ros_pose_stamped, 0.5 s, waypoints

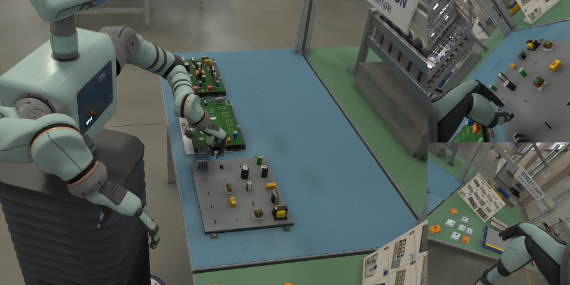R 366 -435 422, 0 0 -100, 100 0 0, 81, tips 13 -10 103, 18 89 104, 3 90 105. L 353 245 86, 0 -1 -100, -91 -41 0, 4, tips 13 -27 105, 13 -50 106, 6 -37 55. Base. Camera 635 -942 1040, -19 78 -60, 96 27 4
right_pose: {position: {x: 0.3660, y: -0.4349, z: 0.4219}, orientation: {x: -0.707, y: -0.707, z: -0.001, w: 0.001}}
right_gripper: {position: 0.0806}
right_thumb: {thumb_x: 0.0126, thumb_y: -0.0103, thumb_z: 0.1033}
right_index: {index_x: 0.0178, index_y: 0.0890, index_z: 0.1043}
right_middle: {middle_x: 0.0034, middle_y: 0.0896, middle_z: 0.1053}
left_pose: {position: {x: 0.3530, y: 0.2453, z: 0.0859}, orientation: {x: 0.840, y: -0.542, z: 0.003, w: 0.003}}
left_gripper: {position: 0.0039}
left_thumb: {thumb_x: 0.0126, thumb_y: -0.0270, thumb_z: 0.1048}
left_index: {index_x: 0.0131, index_y: -0.0501, index_z: 0.1056}
left_middle: {middle_x: 0.0058, middle_y: -0.0369, middle_z: 0.0551}
base: {forward: 0.0000, left: 0.0000, turn_left: 0.000}

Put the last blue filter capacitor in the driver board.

right_pose: {position: {x: 0.3656, y: -0.4345, z: 0.4221}, orientation: {x: -0.707, y: -0.707, z: 0.000, w: 0.000}}
left_pose: {position: {x: 0.2793, y: 0.3609, z: 0.0801}, orientation: {x: 0.961, y: -0.275, z: -0.002, w: -0.001}}
left_gripper: {position: 0.0000}
left_thumb: {thumb_x: 0.0128, thumb_y: -0.0340, thumb_z: 0.1023}
left_index: {index_x: 0.0142, index_y: -0.0431, index_z: 0.1035}
left_middle: {middle_x: 0.0057, middle_y: -0.0368, middle_z: 0.0556}
base: {forward: 0.0000, left: -0.0002, turn_left: 0.000}
